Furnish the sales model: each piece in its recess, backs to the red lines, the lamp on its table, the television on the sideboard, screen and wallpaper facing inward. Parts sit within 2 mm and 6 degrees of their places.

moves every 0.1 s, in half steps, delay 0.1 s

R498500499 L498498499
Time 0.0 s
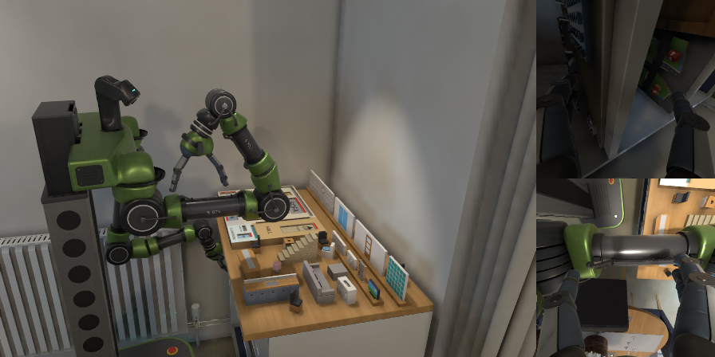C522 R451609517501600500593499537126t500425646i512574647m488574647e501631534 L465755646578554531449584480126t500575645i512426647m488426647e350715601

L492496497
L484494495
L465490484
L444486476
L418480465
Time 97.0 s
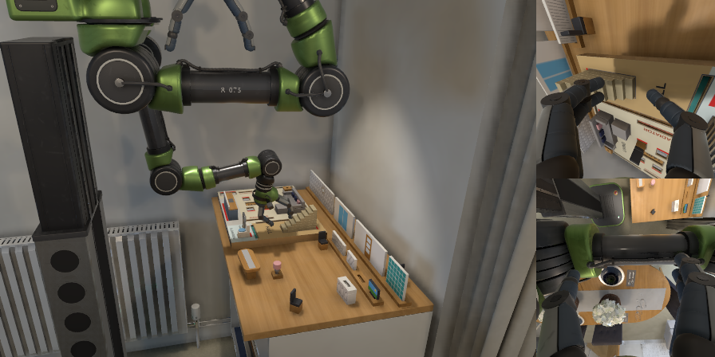C522 R472510451500600500597500523126t500425646i512574647m488574647e524532460 L510671580546588515411544514059t500538645i512463647m488462647e415619555

L490498388546616532500
L492498387539606535500
L492498387535598537500
L492498387530588534500
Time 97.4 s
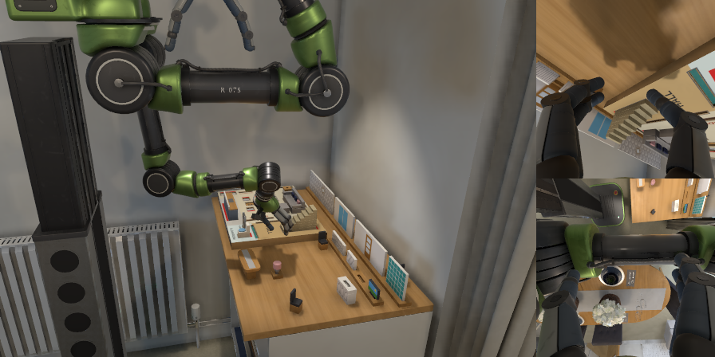C522 R472510451501600500597499523126t500425646i512574647m488574647e524531460 L509671558534594511440513579059t500538645i512463647m488462647e415619552

L492498387525586528500
L490500388518592512500
L489500392511600498500
L487508403503598488500
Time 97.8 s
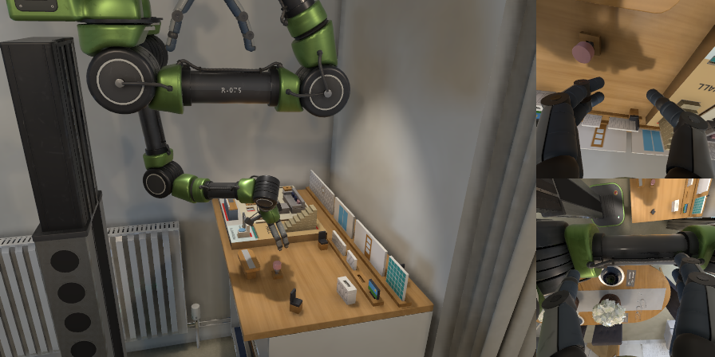C522 R472510451500600500597500523126t500425646i512574647m488574647e524531460 L508671541530595506482499598059t500538645i512463647m488462647e413619551

L489512419499588487500
L492518440498566489500
L495518461495544492500
L497514479496522495500
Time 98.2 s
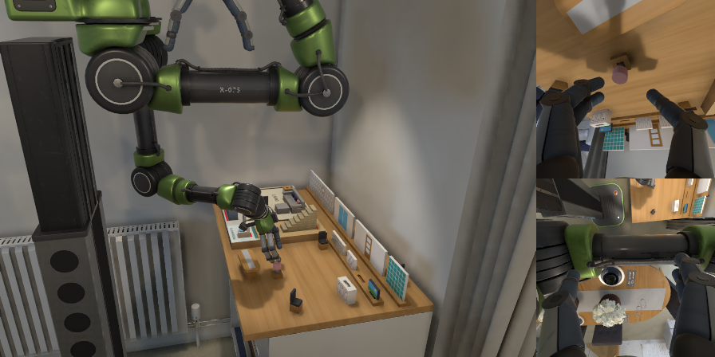C522 R472510451501600500597499523126t500425646i512574647m488574647e524532460 L507674528535593490527500596059t500538645i512463647m488462647e405619554

hold
hold
hold
L497498501500500500500
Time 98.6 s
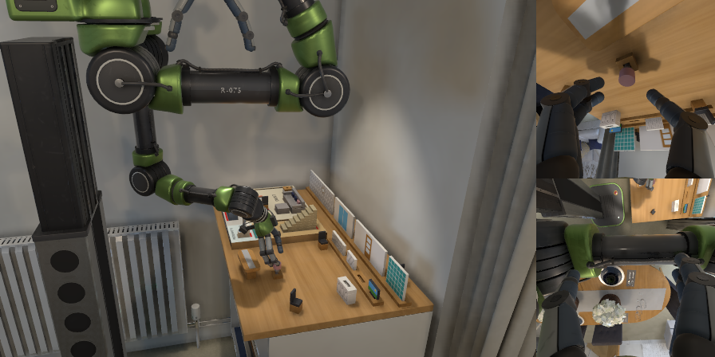C522 R472510451500600500597500523126t500425646i512574647m488574647e524532460 L507675528536593489529500596059t500538645i512463647m488462647e404619555

hold
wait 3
L499500502
hold
hold
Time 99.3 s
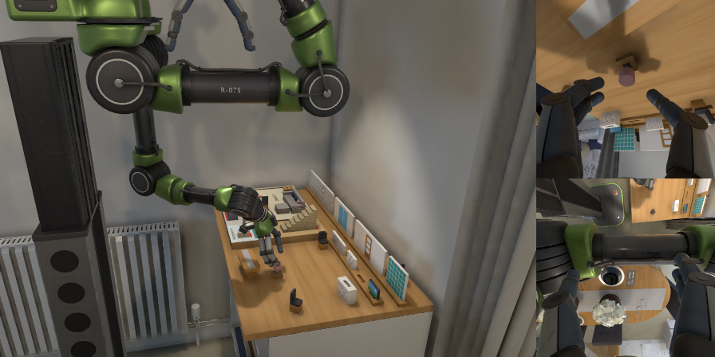C522 R472510451501600500597500523126t500425646i512574647m488574647e524532460 L507675528535593489529500596059t500538645i512463647m488462647e404619555

hold
L498500503
L498502503
L499504504501500498500
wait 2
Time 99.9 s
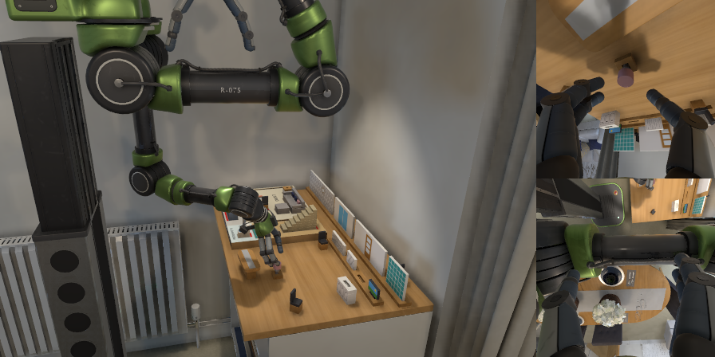C522 R472510451501600500597499523126t500425646i512574647m488574647e524532460 L507675528536593489529500596059t500538645i512463647m488462647e404619555

L499500502
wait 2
L497506501498502499500t500495500i500505500m500505500
L497516501
L497526501t500495500i500505500m500505500
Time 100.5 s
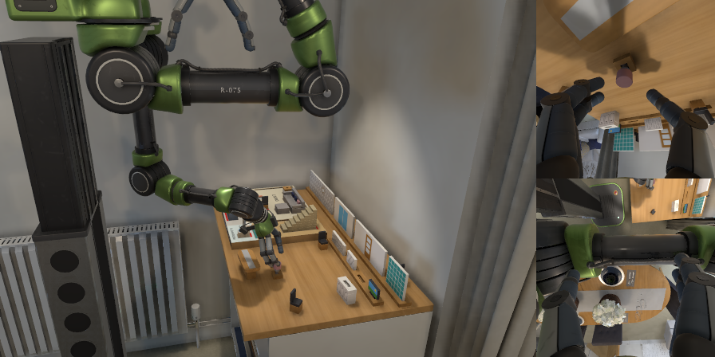C522 R472510451501600500597499523126t500425646i512574647m488574647e524532460 L507676528536593489530500596055t500536645i512465647m488464647e404619555

L497528501t500495500i500505500m500506500
L497526501t500495500i500505500m500506500
L497520501t500495500i500505500m500506499
L500514500t500495500i500505500m500506499
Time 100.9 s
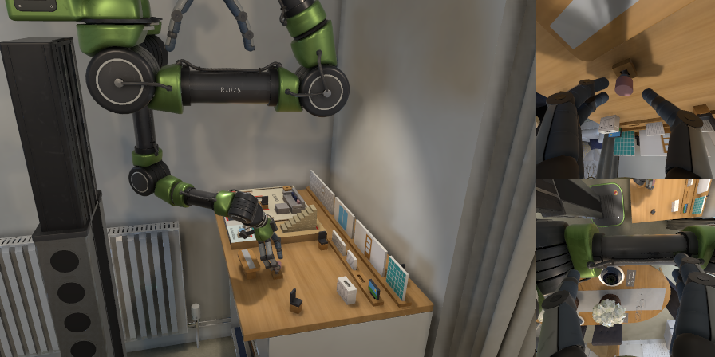C522 R472510451501600500597499523126t500425646i512574647m488574647e524532460 L507681529536593489530500595043t500531646i512471647m488471647e404619555

L500508500t500495500i500505500m500506500
Lt500495500i500505500m500505500
L497502501t500495500i500505500m500505500
Lt500495500i500505500m500505500
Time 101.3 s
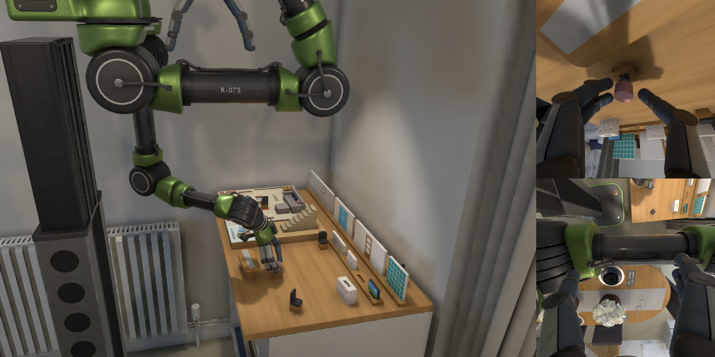C522 R472510451501600500597499523126t500425646i512574647m488574647e524532460 L507682528536593489530500595030t500524645i512477647m488477647e404619555

Lt500495500i500505500m500505500
Lt500495500i500505500m500505500
Lt500495500i500505500m500505500
Lt500499500i500502500m500505500
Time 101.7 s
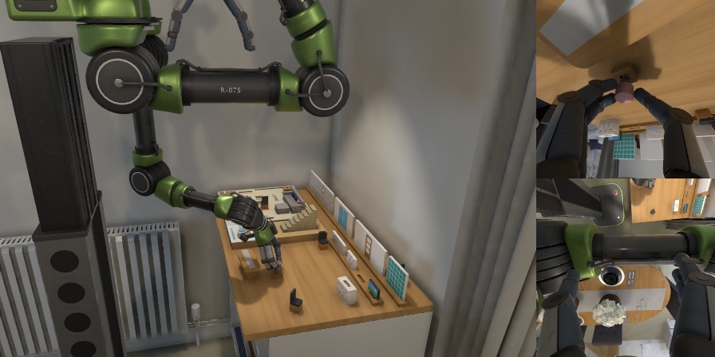C522 R472510451501600500597499523126t500425646i512574647m488574647e524532460 L507683529536593489530500595021t500519646i512481647m488482647e404619555

Lt500497499i500503499m500502499
Lt500492497i500506498m500505498
Lt500487494i500510496m500508496
Lt500487494i500510496m500509496
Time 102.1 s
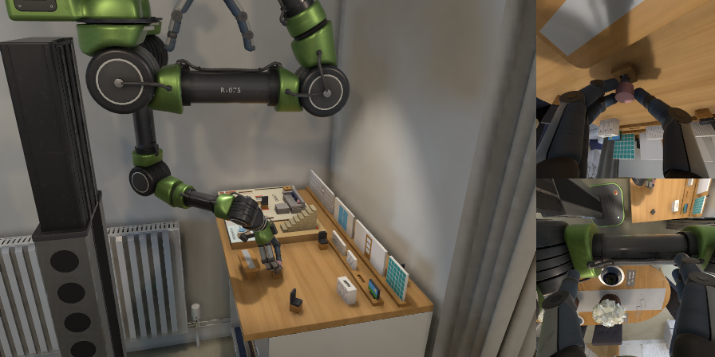C522 R472510451501600500597499523126t500425646i512574647m488574647e524532460 L507683529536593489530500595018t500518645i512482647m488483647e404619555

Lt500487495i500511496m500510496
Lt500489496
hold
L499496502
L497488501
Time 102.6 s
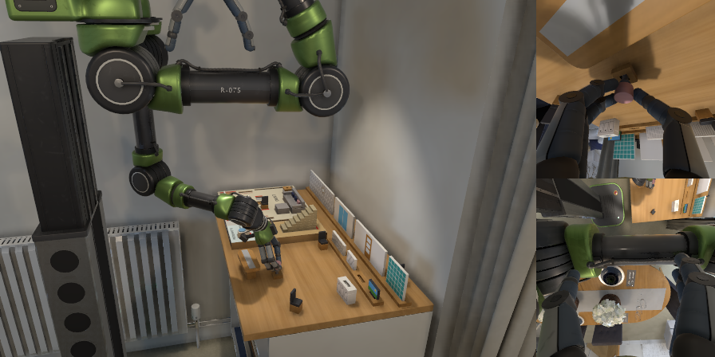C522 R472510451501600500597499523126t500425646i512574647m488574647e524532460 L507682528536593489530500595017t500517644i512482647m488483646e404619555

L499474502
L498452511
L501430524
L503418550
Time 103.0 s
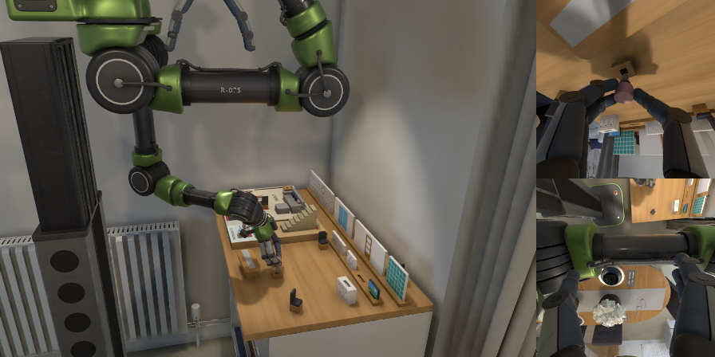C522 R472510451501600500597500523126t500425646i512574647m488574647e524532460 L507676530536593489530500595017t500517644i512482647m488484646e403619555

L506416575
L508434605
L509454628
L511476641
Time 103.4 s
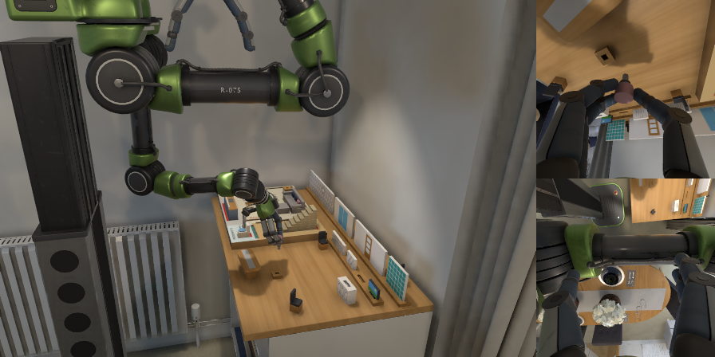C522 R472510451501600500597499523126t500425646i512574647m488574647e524532460 L509664546536593488530501595017t500517644i512482647m488484646e399619555

L512488646
L511496648
L512498649
L512500649
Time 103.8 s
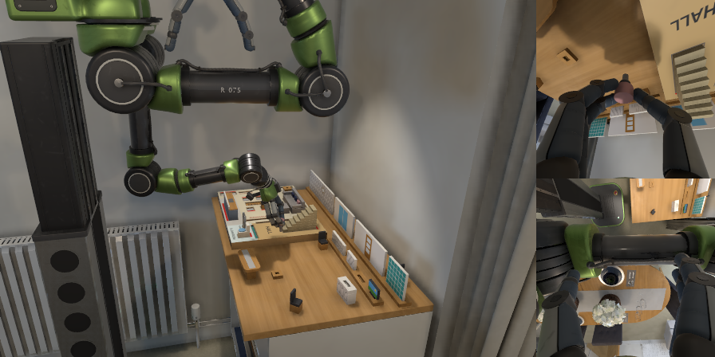C522 R472510451501600500597499523126t500425646i512574647m488574647e524532460 L511663571536593488530501595017t500517644i512482647m488484646e400619553

L512500649
L512500649
L512498649
L512498649502498501500
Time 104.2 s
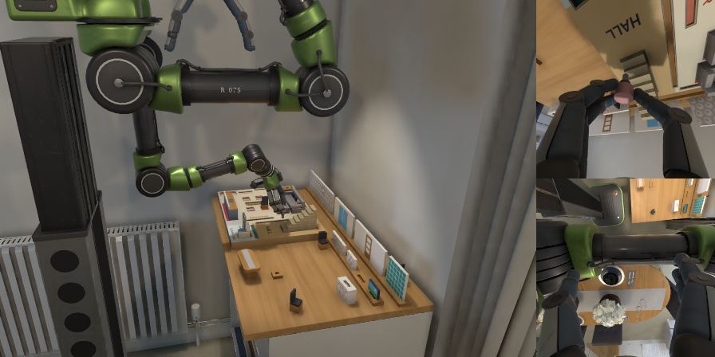C522 R472510451501600500597499523126t500425646i512574647m488574647e524532460 L514663596536592487530501595017t500517644i512482647m488484646e408619554

L511500648
L511498648
L511498648
L512498649
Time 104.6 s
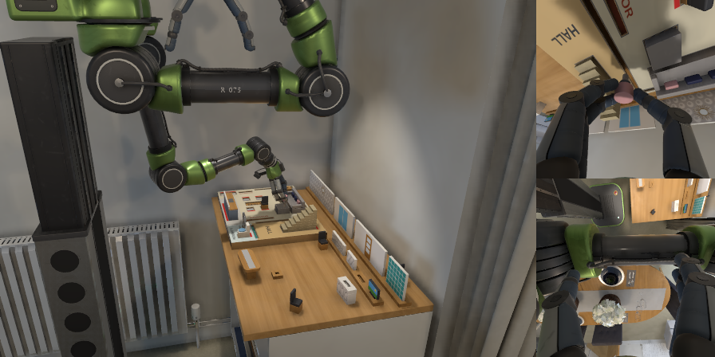C522 R472510451501600500597499523126t500425646i512574647m488574647e524531460 L516663621535593488530501595017t500517644i512482647m488484646e420618563

L511498648
L512498646
L512496646
L512496646
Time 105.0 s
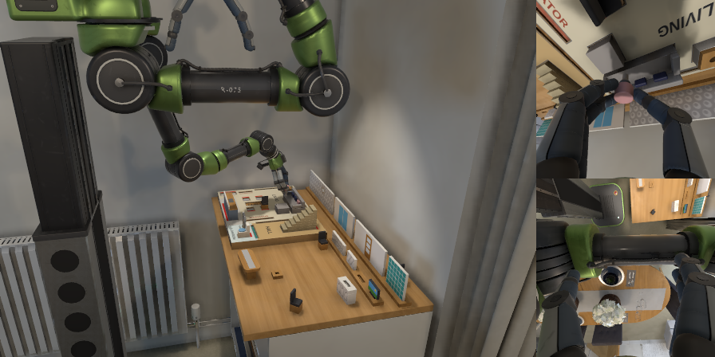C522 R472510451501600500597499523126t500425646i512574647m488574647e524531460 L519663647535593488530501595017t500517644i512482647m488484646e431613577

L511498644
L509504628
L507512607
L505516577
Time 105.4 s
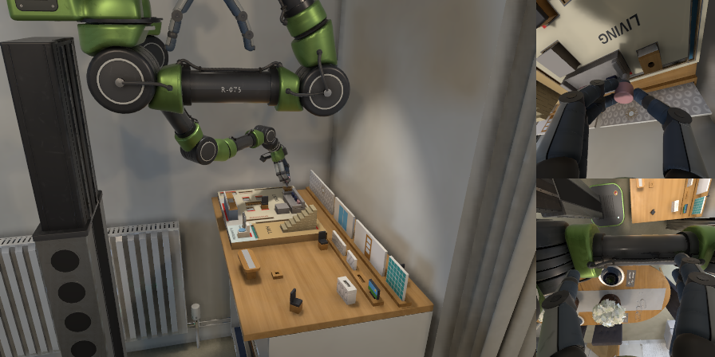C522 R472510451501600500597499523126t500425646i512574647m488574647e524531460 L521664670535593488530501595017t500517644i512482647m488484646e440603594

L502516549
L501510524
Lt500489497i500512496
hold
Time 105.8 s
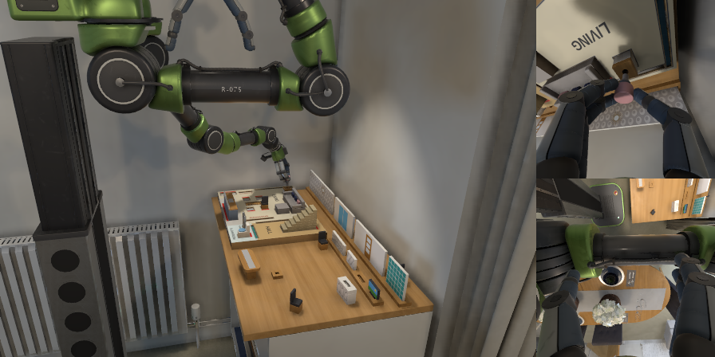C522 R472510451501600500597499523126t500425646i512574647m488574647e524531460 L521667677536593488530501595017t500517645i512482647m488484646e443599600

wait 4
L498496496
hold
hold
hold
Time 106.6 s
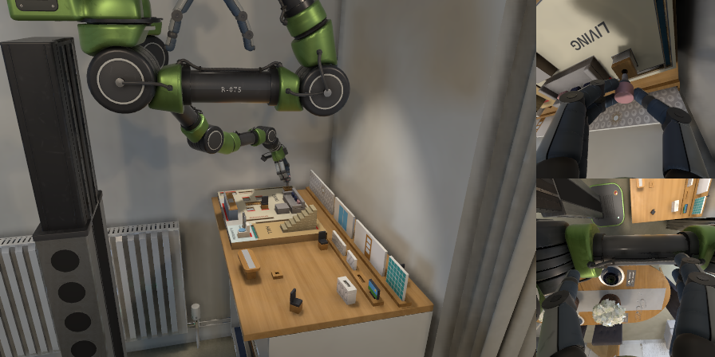C522 R472510451501600500597500523126t500425646i512574647m488574647e524531460 L521666676536593488530501595017t500517645i512483647m488484646e443599599

L499498494502500501500
L497502493505500503500
L497506493
L498510496
L499512497
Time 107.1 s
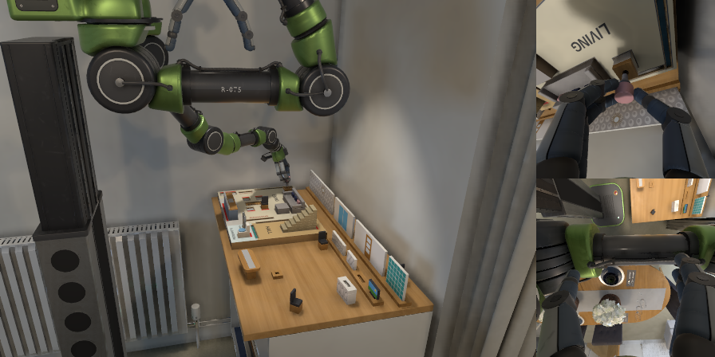C522 R472510451501600500597499523126t500425646i512574647m488574647e524531460 L521668676534593490530499595017t500517645i512483647m488484646e443600598

L499514497
L498516496
L497514498
L497510498
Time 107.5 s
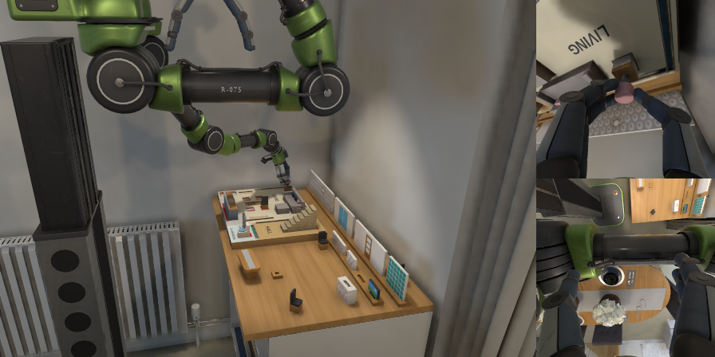C522 R472510451501600500597499523126t500425646i512574647m488574647e524531460 L521671676534593490530499595017t500517645i512483647m488484646e443599599

hold
hold
hold
L498496499t500494498i500506498m500505499
L498494499t500499500i500501500m500501500
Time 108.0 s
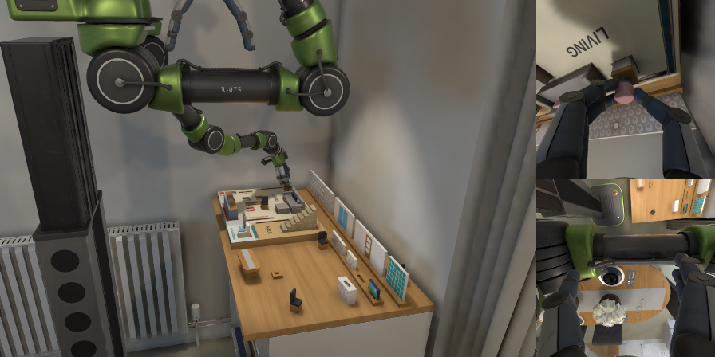C522 R472510451501600500597499523126t500425646i512574647m488574647e524531460 L521671676534593490530499595017t500518645i512483647m488484646e443599599

L498490499t500502500i500498500m500498500
L499488497t500503500i500497500m500497500
L498484496t500504500i500496500m500496500
L499480494499500502500t500508500i500492500m500492500
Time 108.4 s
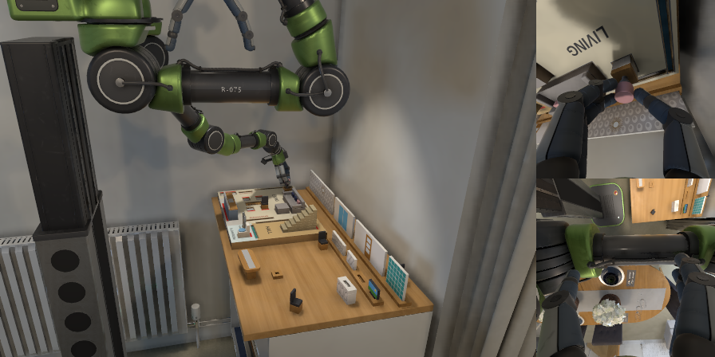C522 R472510451501600500597500523126t500425646i512574647m488574647e524531460 L521670676534593490530499595023t500521645i512480647m488481646e443599599

L500460488501502506500
L507440478503504509500m500494500
L515432455508510517500i500498500
L524440430511514524500t500501500
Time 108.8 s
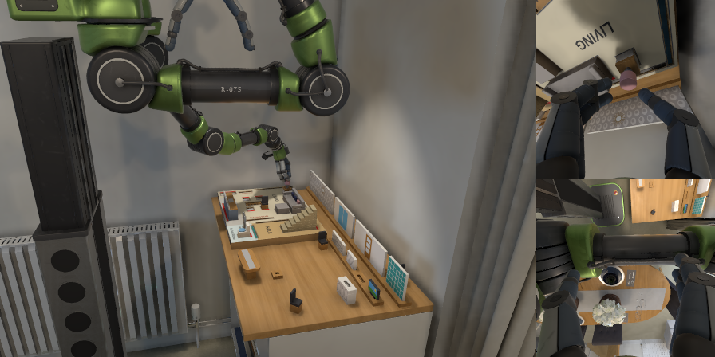C522 R472509451501600500597499523126t500425646i512574647m488574647e524531460 L523661672528596492533499594037t500528646i512473647m488473647e443601596

L535462399513520528500
L541480379513524528500
L545490365511528527500
L546496360509530523500
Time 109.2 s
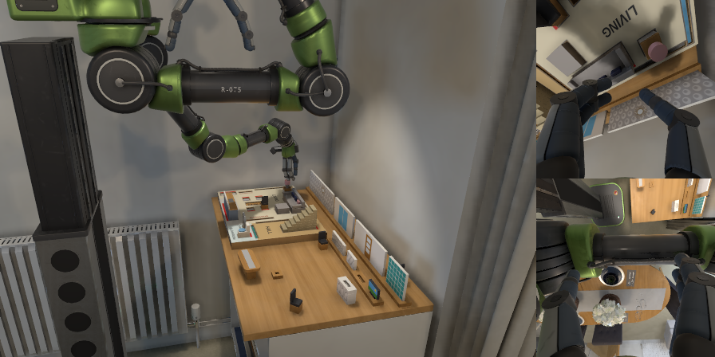C522 R472510451501600500597500523126t500425646i512574647m488574647e524531460 L529657652511599496546498589038t500528646i512473647m488473647e446604586

L546496360507530519500
L544500359507530514500
L545498362505530510500
L544500359505530508500
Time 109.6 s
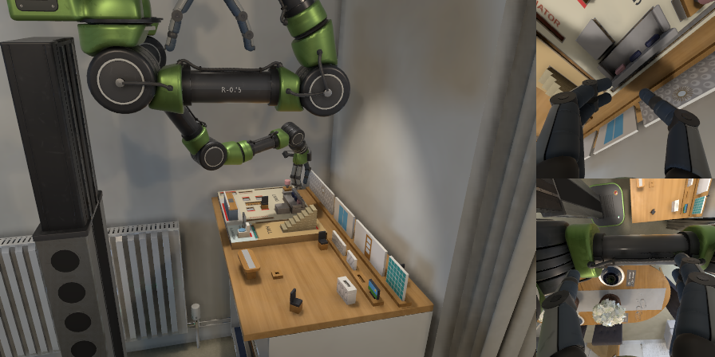C522 R472510451501600500597500523126t500425646i512574647m488574647e524531460 L536657631503600499560499580038t500528646i512473647m488473647e448607576

L545498362501530506500
L546498360501530503500
L545498362499530502500
L543498361498530499500
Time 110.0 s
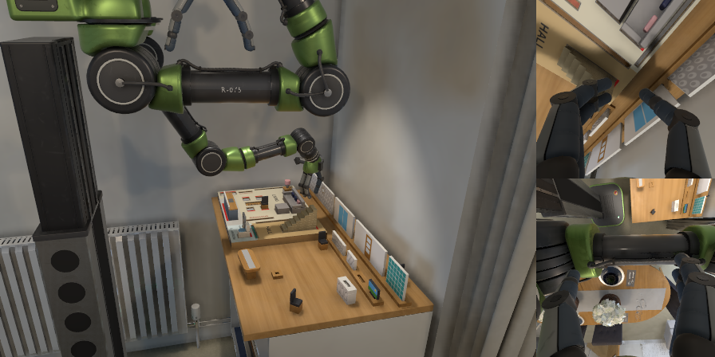C522 R472510451501600500597499523126t500425646i512574647m488574647e524531460 L544657607500600501573500568038t500528646i512473647m488473647e449608568

L543498361499530497500
L543498361499530494500
L543500361500530493500
L543506361501532491500
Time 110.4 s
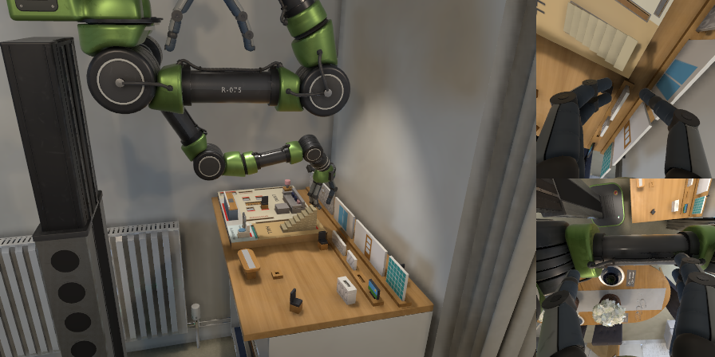C522 R472510451501600500597500523126t500425646i512574647m488574647e524531460 L552657584502600501584498554038t500528646i512473647m488473647e451608560

L543518361502532489500
L542532363503530488500
L542550363505530484500
L542562367507528483500
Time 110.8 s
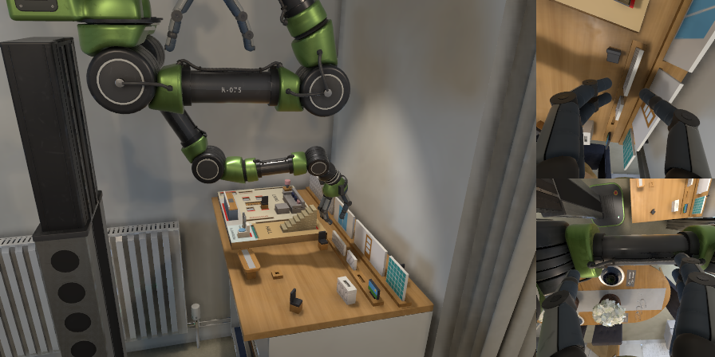C522 R472510451501600500597499523126t500425646i512574647m488574647e524531460 L560662560509600502592491538038t500528646i512473647m488473647e452607553

L536566380508526481500
L528560399509522479500
L518546426508516481500
L510530452505512484500
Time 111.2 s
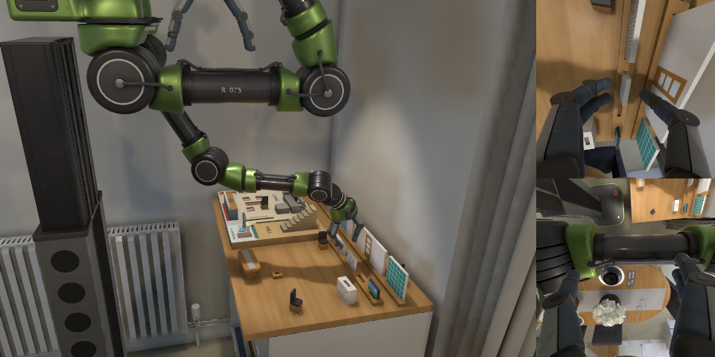C522 R472510451501600500597500523126t500425646i512574647m488574647e524531460 L566673542520598506595480524038t500528646i512473647m488473647e454606547

L504514476
hold
L498500499
hold
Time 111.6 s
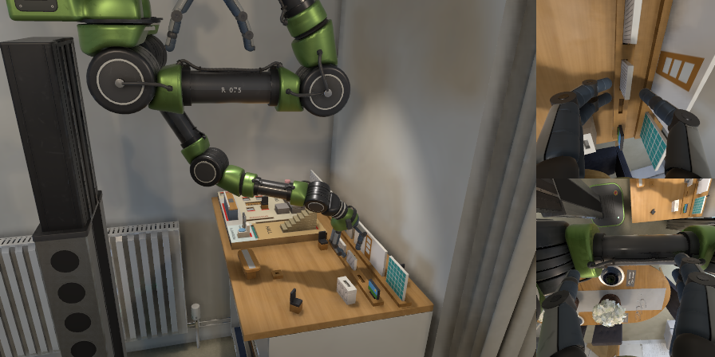C522 R472510451501600500597499523126t500425646i512574647m488574647e524531460 L567675538524597506595476522038t500528646i512473647m488473647e453606545

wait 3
L498498503
L497498505
hold
hold
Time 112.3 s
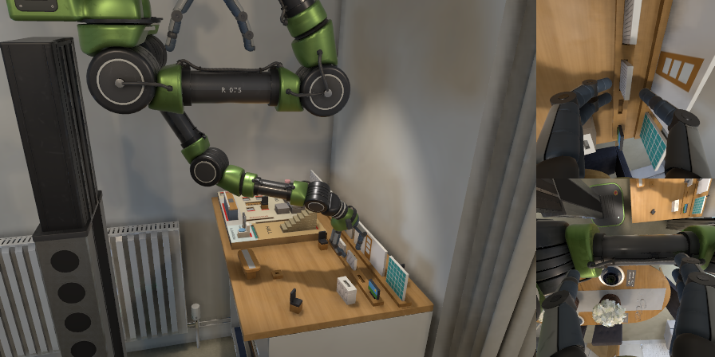C522 R472510451501600500597499523126t500425646i512574647m488574647e524531460 L567675539524597506595476522038t500528646i512473647m488473647e453606546

hold
L499508502499498497500
L499520502
L499532502
L499536502498500499500
